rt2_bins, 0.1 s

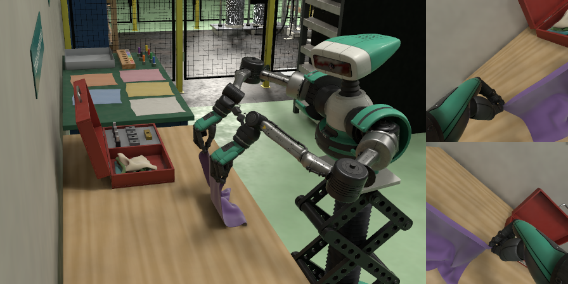R 537 -115 186, 0 -1 -100, 100 0 0, 0, tips 15 44 124, 26 50 126, 5 45 123, -10 43 56, -22 42 51. L 542 118 185, -1 0 -100, -100 1 1, 0, tips 16 -41 125, 24 -51 126, 6 -47 123, -10 -43 56, -22 -42 51. Base. Camera 961 1474 951, -25 -88 -41, -96 26 2

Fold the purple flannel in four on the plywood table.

0 135 128 123 128 128 128 255 128 128 128 128 128 128 128 128 128 128 128 128 128 128 128 135 127 123 128 128 128 255 128 128 128 128 128 128 128 128 128 128 128 128 128 128 128 128 128 128
